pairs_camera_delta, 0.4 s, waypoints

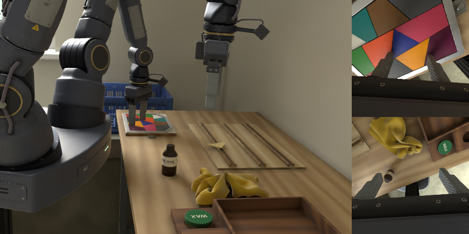R 81 -46 885, -7 96 28, -17 26 -95, 110. L -133 8 1425, -7 96 28, -39 23 -89, 65. Base. Camera 1244, 7 -96 -28

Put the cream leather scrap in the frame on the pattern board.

R: position x=+0 y=+0 z=+0 rotation rx=+0.0 ry=+0.0 rz=-0.1 | L: position x=+37 y=-14 z=-29 rotation rx=+0.1 ry=+1.0 rz=+0.1 | base forward=+0 left=+0 turn_left=+0.0
